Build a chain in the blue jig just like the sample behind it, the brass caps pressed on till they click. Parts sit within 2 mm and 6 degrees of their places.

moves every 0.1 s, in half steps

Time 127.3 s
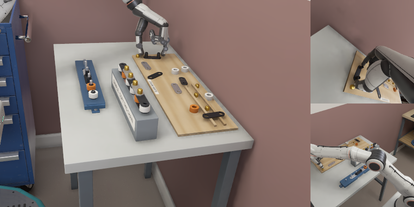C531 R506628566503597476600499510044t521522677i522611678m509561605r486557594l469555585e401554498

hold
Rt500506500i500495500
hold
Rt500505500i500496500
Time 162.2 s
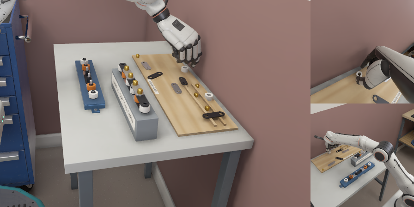C531 R538624538518595526582500443021t521537676i521596678m509562606r486557594l469556584e409549482

R496520499
R496522499
R499518498
R499510498
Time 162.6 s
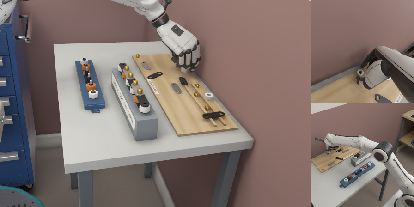C531 R538629538518595526583500444021t521537676i521596678m509562606r486557594l469556584e410550482

R499504498
hold
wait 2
Rt500504500i500495500
hold
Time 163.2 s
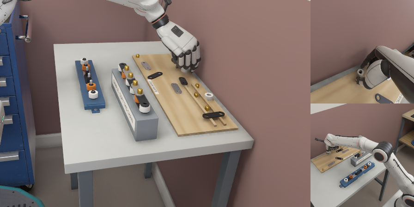C531 R538629538518595526583500443020t521538676i521595678m509562606r486557594l469556584e410550483

Rt500504500i500495500
Rt500503500i500494500
Rt500503500
Rt500503500i500494500
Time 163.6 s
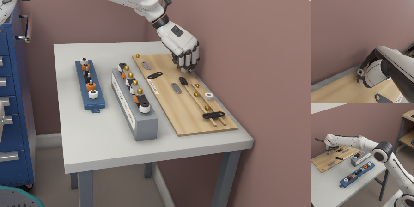C531 R538629538518595526583500443013t521542676i522589678m509562606r486557594l469556584e410550483

Rt500502500i500497499m500500499
Rt500505499i501493498m500500496r500501497l501500498
Rt501510497i502490496m500499495r500500496l501501496
Ri501491497m500500495r500500496
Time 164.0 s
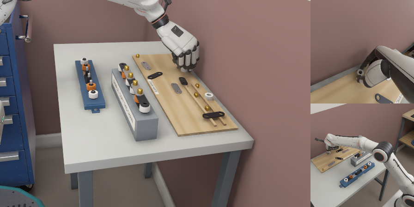C531 R538629538518595526583500443012t521542677i522587678m509562602r486557591l470556582e410550483

Rt501512497i501490497m500500495r500500496l501501496
Rt501511498i501490498m500500496r500500496l501501497
Rm500500496r500501496l501501497
Rm500500496r500501496l500501497
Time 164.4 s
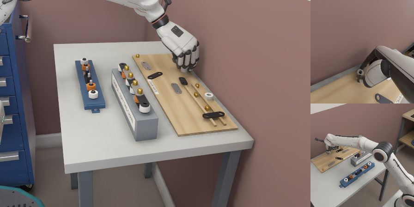C531 R538629538518595526583500443011t521543677i522587678m510562597r486557586l470557578e410550483

Rm500500496r499501496l500501497
R497494497m500500496r499501496l500501497
R495490497m500500496l500501497
R478482490
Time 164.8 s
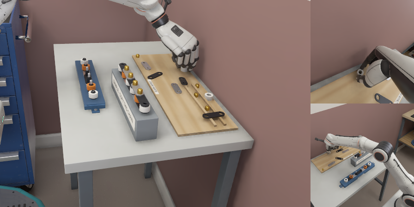C531 R537629538518595526582500443011t521543677i522587678m510562591r486559581l469559574e409550482

R453474481m499502498r500502498
R424468473
R400468465
R383470456
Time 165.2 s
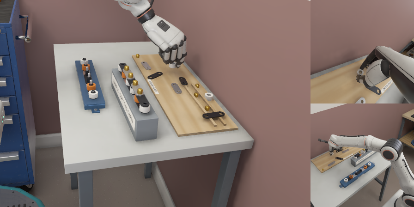C531 R525624534518595526583500444012t521543677i522587678m509564589r486560580l469559573e396538475

R380472455
R376472454
R378472455
R379476457
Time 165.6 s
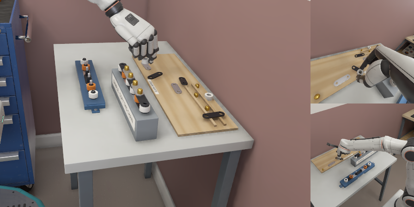C531 R495617523520594527582499443012t521543677i522587678m509564589r486560580l469559572e374527462

R380482455
R376488454
R374494454
R381498458
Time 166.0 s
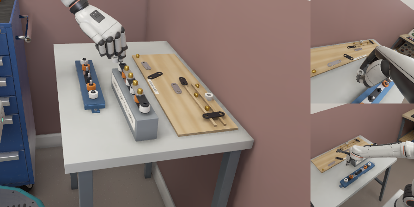C531 R472615515520594527582499443012t521543677i522587678m509564589r486560580l469559572e353524446

R393502461
R415504469
R442506478
R468504487
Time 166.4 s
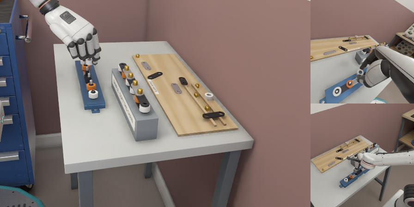C531 R450615507520594527582499443012t521543677i522587678m509564589r486560580l469559572e341527432

hold
hold
hold
hold
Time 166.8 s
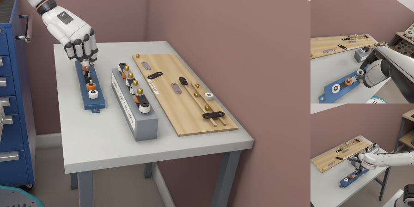C531 R449616507518595526582500443012t521543677i522587678m509564589r486560580l469559572e341527431

hold
R500500500
hold
R500500500
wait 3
R500502500499500498500
